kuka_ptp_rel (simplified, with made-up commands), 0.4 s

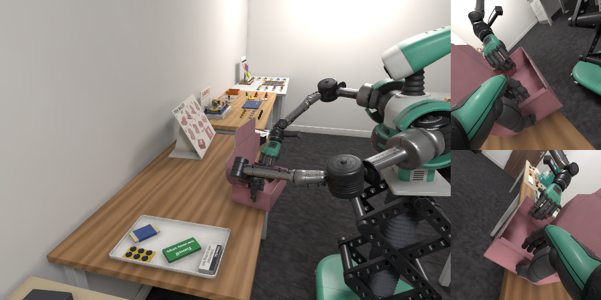R joints 100 43 -117 94 -47 29 121, 507 -60 838, 4 15 -99, 22 96 16, 33, tips 15 22 124, 21 70 126, 4 70 125, -12 70 121, -27 73 109. L joints 76 35 -78 58 122 -79 -92, 545 146 831, -6 -15 -99, 25 96 -16, 33, tips 15 -22 124, 21 -70 125, 4 -70 125, -12 -71 121, -28 -73 109. Torso joints 241. Base. Camera 447 1092 1437, 21 -89 -40, -97 -24 1

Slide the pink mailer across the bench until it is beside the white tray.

R: PTP_REL {A1 -3.10, A2 0.06, A3 4.19, A4 -5.35, A5 2.88, A6 7.07, A7 -7.67}
R: GRIP(17.2)
R: SET_thumb({thumb_x -0.1, thumb_y 1.9, thumb_z 0.0})
L: PTP_REL {A1 -0.77, A2 1.64, A3 0.18, A4 5.08, A5 -0.83, A6 4.80, A7 5.40}
L: GRIP(18.2)
L: SET_thumb({thumb_x 0.0, thumb_y -1.0, thumb_z -0.3})
